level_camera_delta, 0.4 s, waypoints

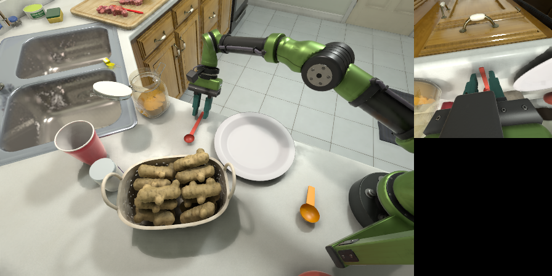R -22 513 434, -17 87 -47, 93 0 -36, 28. Camera 533, 0 84 54, 100 0 0

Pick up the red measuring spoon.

R500503500500500500472
